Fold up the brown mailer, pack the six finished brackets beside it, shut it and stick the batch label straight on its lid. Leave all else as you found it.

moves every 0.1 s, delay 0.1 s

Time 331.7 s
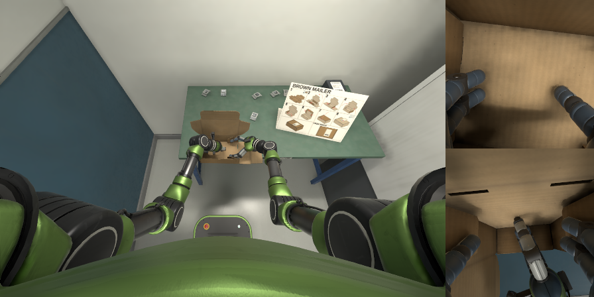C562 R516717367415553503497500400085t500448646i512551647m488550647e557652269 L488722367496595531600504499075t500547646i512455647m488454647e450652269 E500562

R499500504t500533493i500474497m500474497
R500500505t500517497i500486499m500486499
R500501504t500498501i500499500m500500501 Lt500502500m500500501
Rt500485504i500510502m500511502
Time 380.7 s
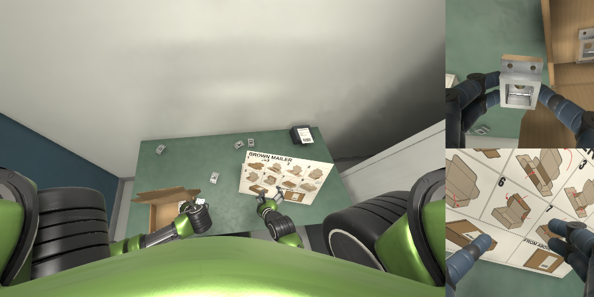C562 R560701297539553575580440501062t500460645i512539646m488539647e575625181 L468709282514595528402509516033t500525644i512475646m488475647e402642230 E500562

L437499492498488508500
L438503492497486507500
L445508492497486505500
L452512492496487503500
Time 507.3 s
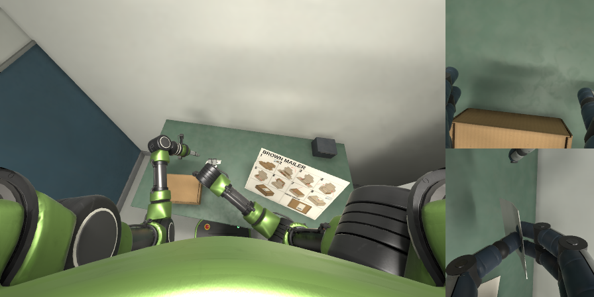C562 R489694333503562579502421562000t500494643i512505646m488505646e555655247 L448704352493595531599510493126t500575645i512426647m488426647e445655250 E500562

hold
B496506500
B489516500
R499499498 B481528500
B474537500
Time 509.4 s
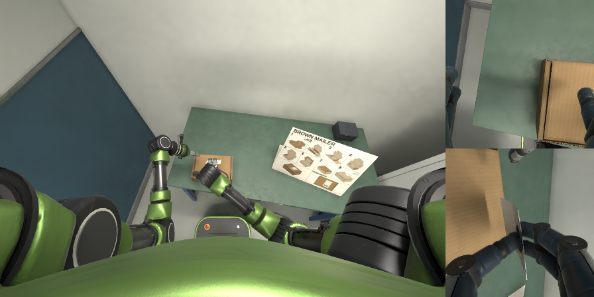C562 R488694333503562579502421562000t500494643i512505646m488505645e554655246 L447704352493595531599510493126t500575645i512426647m488426647e444655250 E500562

hold
hold
hold
hold
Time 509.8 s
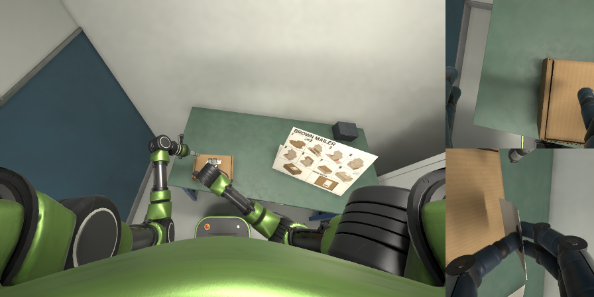C562 R489694333503562579502421562000t500494643i512505646m488505645e555655247 L448704352493595531599510493126t500575645i512426647m488426647e445655250 E500562

hold
R498510503505501501500
R496520509509501502500
R495527512511501503500
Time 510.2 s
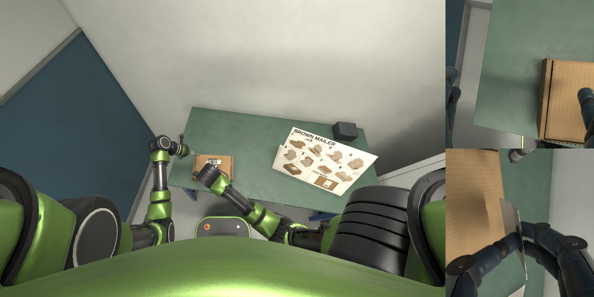C562 R488695334503561579502421561000t500494643i512505646m488505645e555655247 L448704352493595531599510493126t500575645i512426647m488426647e445655250 E500562

R496527511511501503500 L502500500
R498526507509500502500 L506504501
R499524504508500501500 L510508502
R500521499 L514511502
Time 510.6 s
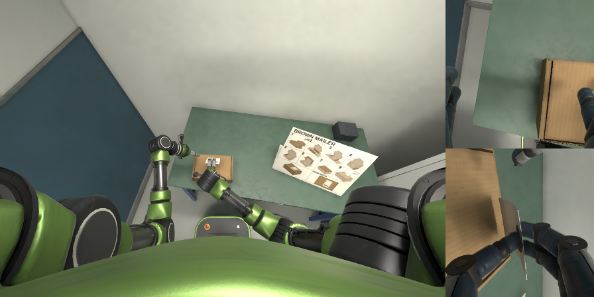C562 R487705338503550587505413549000t500494643i512505646m488505645e555655246 L449705352493595531599510493126t500575645i512426647m488426647e445655250 E500562

R500519494 L515511503
R500517490 L516512503
R500516489 L515512503
R500516489 L515512503
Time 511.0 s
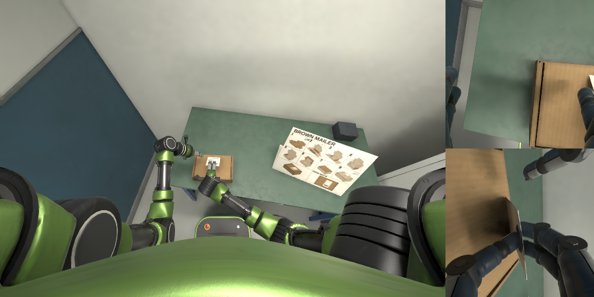C562 R487711337502547588506412547000t500494643i512505646m488505645e555655246 L453709354493595531599510493126t500575645i512426647m488426647e445655251 E500562

R500515491 L515512502
R500514492 L511508501
R500512493t500521489i500474484
R500512493
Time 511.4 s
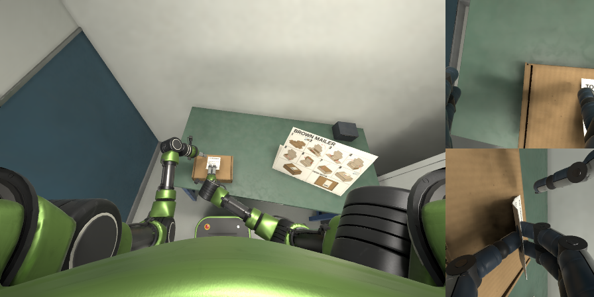C562 R487717334502547588506412547000t500494643i512505646m488505645e556655246 L458713355493595531599510493126t500575645i512426647m488426647e445655252 E500562

R500511493
hold
hold
R500500499
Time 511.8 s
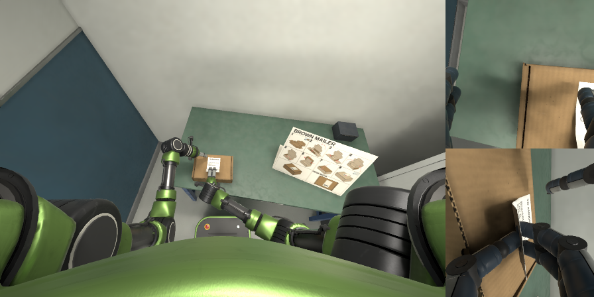C562 R486721332502547588505412547000t500494644i512505646m488505645e556655246 L458713355493595531599510493126t500575645i512426647m488426647e445655252 E500562

R500500499
hold
hold
L513505498
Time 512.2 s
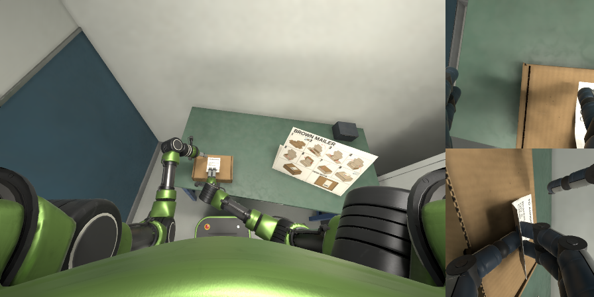C562 R486721332502547588506412547000t500494644i512505646m488505645e556655246 L458713355493595531599510493126t500575645i512426647m488426647e445655252 E500562

L526510496
L534515495
L531515495
L521514496
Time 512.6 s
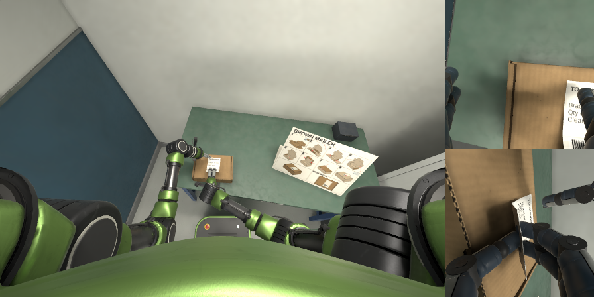C562 R486721332502547588506412547000t500494644i512505646m488505645e556655246 L465716354493595531599510493126t500575645i512426647m488426647e445655252 E500562

Rt500516492i500480489m500481489 L510512497
R500498500t500506498i500493497m500493497 L503511498
R500497500t500499500i500501500m500501500 L501511498
R500495501t500498500i500502500m500502500
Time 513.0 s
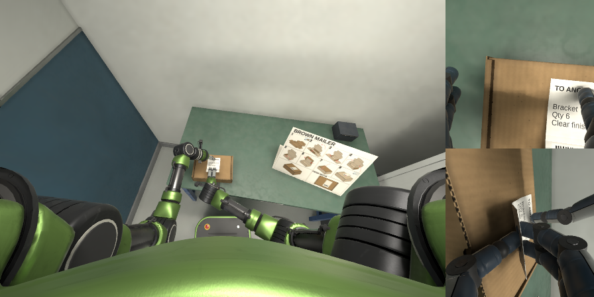C562 R486721332502547588506412547000t500493644i512505647m488506646e556655246 L470721353493595531599510493126t500575645i512426647m488426647e445655252 E500562

R500495501t500500499i500500499m500500499
R500495502t500499500i500500499m500500499 L500505498
R501495501t500496500i500503500m500503500
R500495497t500488501i500513500m500511501
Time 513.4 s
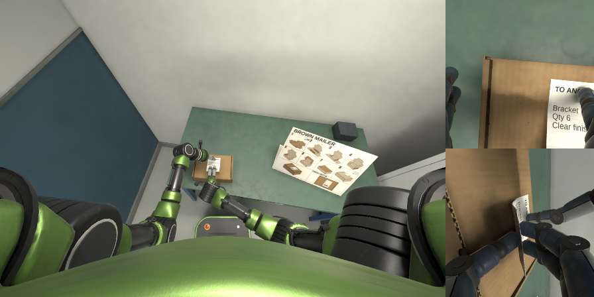C562 R487719333502547588506412547000t500492644i512507646m488507645e556655246 L470722354494595532599508493126t500575645i512426647m488426647e446655252 E500562

R500496491t500490501i500508500m500507501
R500496485t500485501i500511500m500510501
R500494481t500490500i500505500m500505500 L500502497
R504489478t500489499i500507500m500507500 L500495494
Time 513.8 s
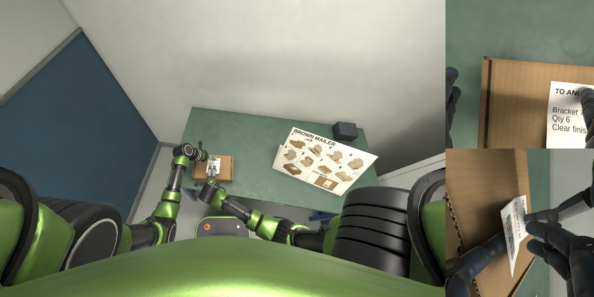C562 R486718331502547588506412547020t500479646i512516646m488515646e557655245 L470722353495595531599508492126t500577645i512426647m488426647e445655252 E500562

R509484478t500491499i500506500m500506500 L499490489t500496502
R515478479t500492499i500506500m500506500 L499492484
R519475481t500493500i500506500m500507500 L499497481t500499501
R521472482 L499506484t500501500
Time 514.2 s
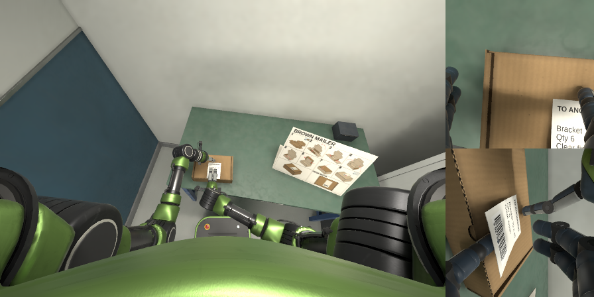C562 R489712323502547588506412547041t500466645i512524646m488524646e565654241 L470720349493595531599510493126t500574646i512426647m488426647e445655247 E500562

R523471484t500495500i500506500m500506500 L500510489
R531468489t500497500 L500508495
R540465495t500496500i500506500m500506500 L500504496
R547463500t500498500m500504500 L500498492
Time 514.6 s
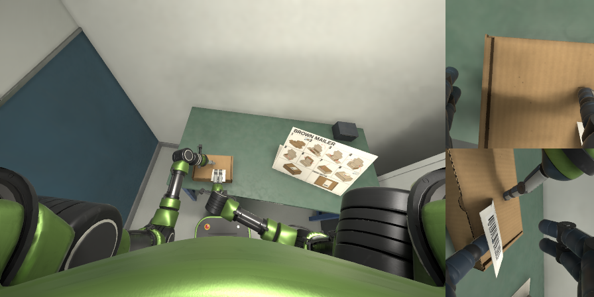C562 R496703319502547588506412547051t500461645i512530646m488529646e572653238 L469722347493595532599509493126t500575646i512426647m488426647e445655246 E500562

R549463501t500497500i500505500m500505500 L500492487
R549463501m500504500 L500492483500500502500t500499500
R546464500t500499501 L499497481
R532474500t500500501 L499506483
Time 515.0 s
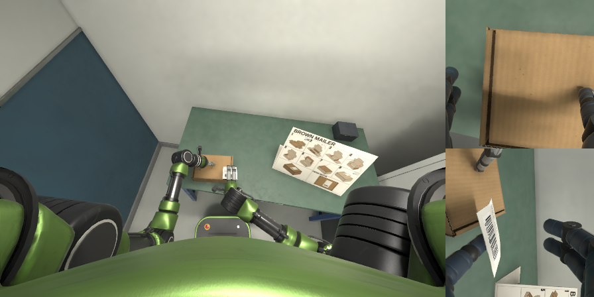C562 R512691319502548588506412547059t500458645i512535646m488534646e582649227 L469720343493595531599510493126t500575646i512426647m488426647e444655242 E500562

Rt500501501 L498510489
R504496500t500502500 L499509495
Rt500503500 L499504498
L499498494
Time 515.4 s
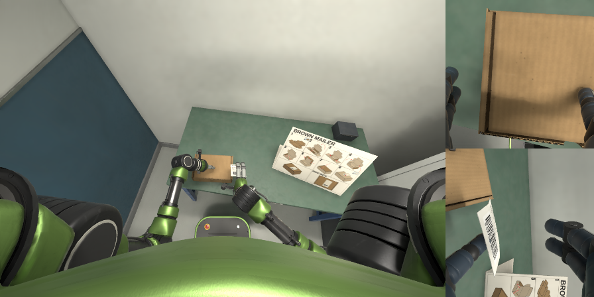C562 R520684319502547588506412547060t500459646i512535646m488536646e584646221 L469722340493594532599510493126t500575645i512426647m488426647e443654239 E500562

Rt500502500 L499492488
Rt500502500 L499493482
L499497480
L499505483
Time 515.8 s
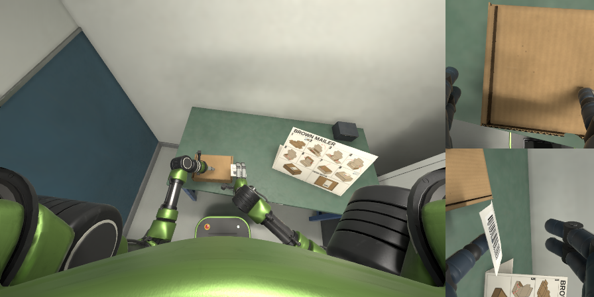C562 R520685319502547588506412547058t500461646i512535646m488536646e584646220 L468721336492595531599510493126t500575645i512426647m488426647e443654235 E500562

Rt500501500 L499510489
L499509495
hold
hold
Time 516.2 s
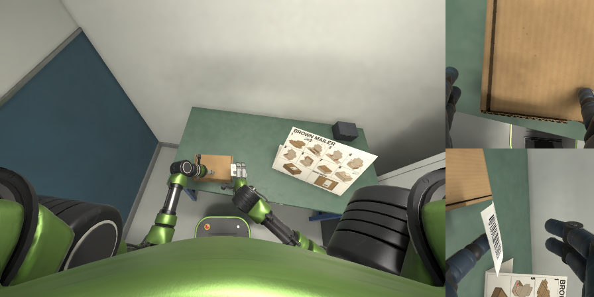C562 R521684319502547588506412547057t500462646i512535646m488536646e584646221 L468722333493594532599510493126t500575645i512426647m488426647e442653232 E500562

hold
hold
L500494498
R498500502 L499485500499500501500
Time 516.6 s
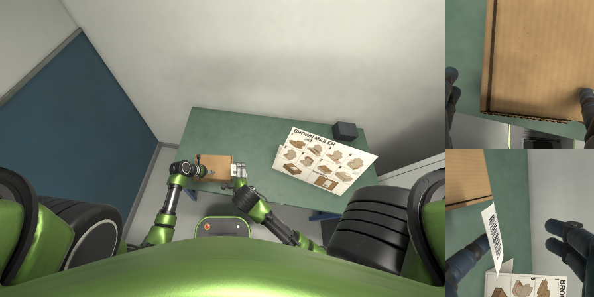C562 R521685319502547588506412547056t500462646i512535646m488536646e584646221 L468723332494595532599509493126t500576645i512426647m488426647e442653232 E500562

R483503510502500500500t500499500 L491482510495501497500
R466507520504501500500 L482485522491501492500
R454511526505501500500 L474491531487500487500
R450513527505500500500 L471494535486500485500
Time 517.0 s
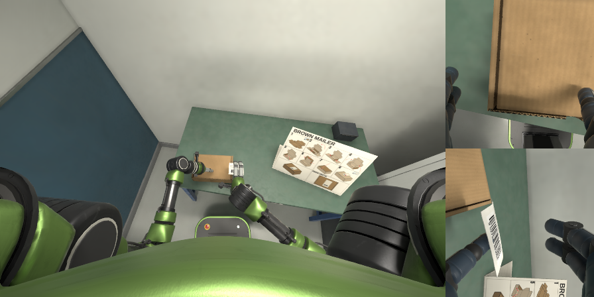C562 R514686324503544590506410544057t500462646i512535646m488536646e578650229 L465718337499597526600504492126t500575646i512426647m488426647e444654241 E500562

R451516524504500500500 L471497536487500487500
R454517520504500500500 L474499535490501490500
R458519516504500500500 L480502534494501494500
R461520513504499501500 L485503532497500497500
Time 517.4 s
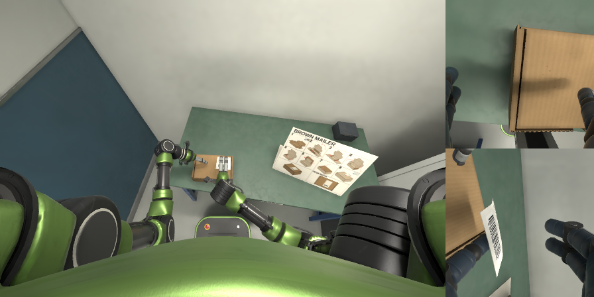C562 R500691330504540591506409540057t500462646i512535646m488536646e569653236 L457717346512599512599489493126t500575646i512426647m488426647e444654255 E500562

R469522509504499500500 L491503522
R478524506504499500500
R488523503 L499500503
R494522501
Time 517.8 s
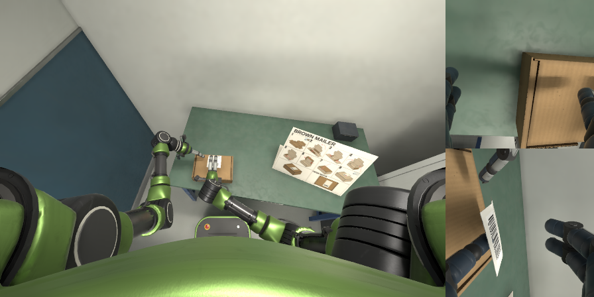C562 R488698335503535593505407535057t500462646i512535646m488536646e560655243 L453718355515598509599486493126t500575646i512426647m488426647e442653266 E500562

R498520498
R500518497
R500517495t500500499
R500516494
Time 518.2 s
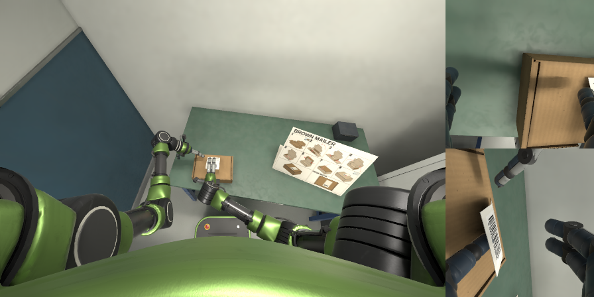C562 R487706335503534594505406534057t500462646i512535646m488536646e558655245 L453718355515598510599486493126t500575646i512426647m488426647e442653267 E500562

R500515494
R500513494
R501512495
R501511495
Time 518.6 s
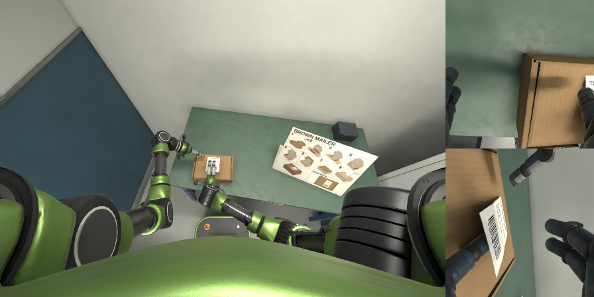C562 R486711334503534594505406534057t500462645i512535646m488536646e558655245 L453718355515598510599486493126t500575646i512426647m488426647e442653267 E500562

R501508497t500500501
hold
hold
hold
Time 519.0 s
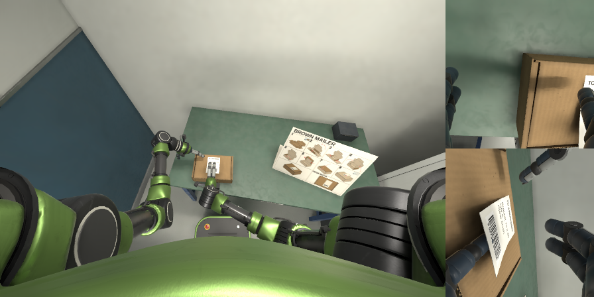C562 R486714333503534594505406534057t500462645i512535646m488536646e558655245 L453718355515598510599486493126t500575646i512426647m488426647e442653267 E500562

L520508497497501493500
L537517495494501487500
L545521494494501487500
L539520494
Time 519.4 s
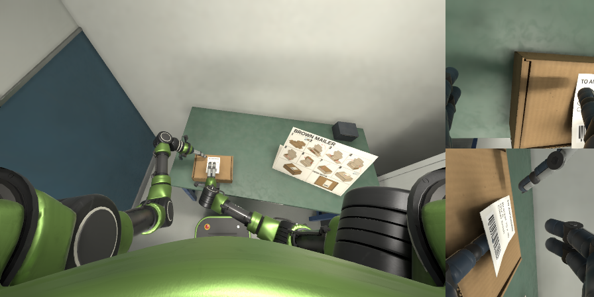C562 R486714333503534594505406534057t500462646i512535646m488536646e558655245 L458721355521598506598480493126t500575646i512426647m488426647e442652269 E500562

L525517495
L512515496
R500499498 L504514498
L501513499
